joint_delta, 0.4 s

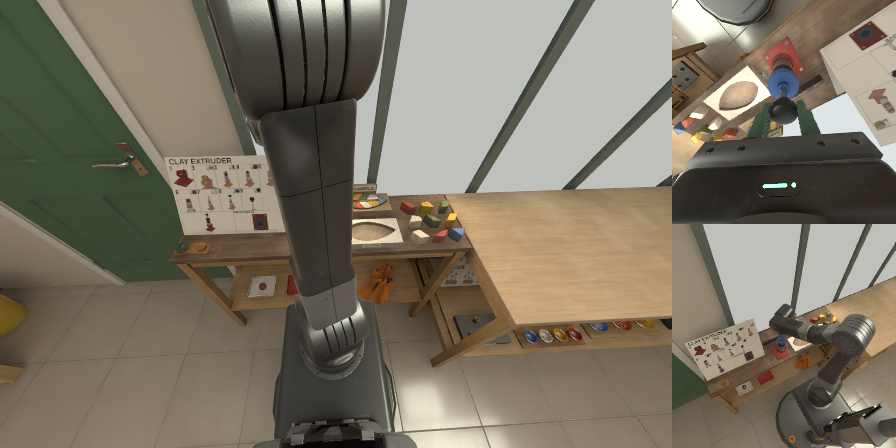R joints -21 14 102 -8 58 53, 450 54 273, 14 -7 -99, 47 88 0, 36. Torso joints 478. Base. Camera -91 -3 716, 66 -3 -75, -4 -100 0

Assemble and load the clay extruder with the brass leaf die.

R501502498502502498523
